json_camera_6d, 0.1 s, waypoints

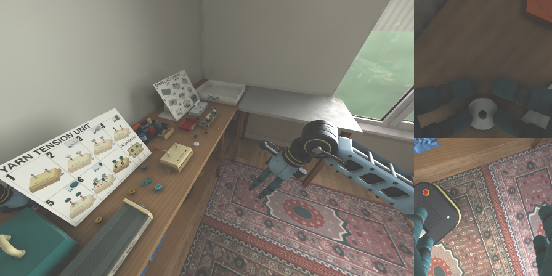R 202 137 478, -22 61 76, 64 -50 58, 112, tips 19 -66 131, 19 66 131, -19 66 131, -19 -66 131. L -720 273 592, -9 51 86, 96 -17 20, 12, tips 19 15 109, 19 -14 108, -19 -18 110, -19 18 110. Base. Head 0 40. Camera 596, 0 -76 -64
{"right": {"position": [0.202, 0.137, 0.478], "rotation": [-0.735, -0.617, 0.282, 0.642, -0.498, 0.583], "gripper": 0.112, "thumb": [0.019, -0.066, 0.131], "index": [0.019, 0.066, 0.131], "middle": [-0.019, 0.066, 0.131], "ring": [-0.019, -0.066, 0.131]}, "left": {"position": [-0.720, 0.273, 0.592], "rotation": [-0.252, -0.842, 0.477, 0.964, -0.173, 0.204], "gripper": 0.012, "thumb": [0.019, 0.015, 0.109], "index": [0.019, -0.014, 0.108], "middle": [-0.019, -0.018, 0.110], "ring": [-0.019, 0.018, 0.110]}, "base": [0.000, 0.000, 0.000], "head": [0.000, 0.699]}

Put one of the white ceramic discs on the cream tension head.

{"right": {"position": [0.200, 0.136, 0.479], "rotation": [-0.737, -0.614, 0.282, 0.642, -0.505, 0.577], "gripper": 0.112, "thumb": [0.019, -0.066, 0.131], "index": [0.019, 0.066, 0.131], "middle": [-0.019, 0.066, 0.131], "ring": [-0.019, -0.066, 0.131]}, "left": {"position": [-0.720, 0.275, 0.595], "rotation": [-0.252, -0.843, 0.476, 0.964, -0.174, 0.202], "gripper": 0.014, "thumb": [0.019, 0.015, 0.109], "index": [0.019, -0.015, 0.110], "middle": [-0.019, -0.013, 0.110], "ring": [-0.019, 0.013, 0.109]}, "base": [0.001, 0.000, 0.000], "head": [-0.016, 0.692]}
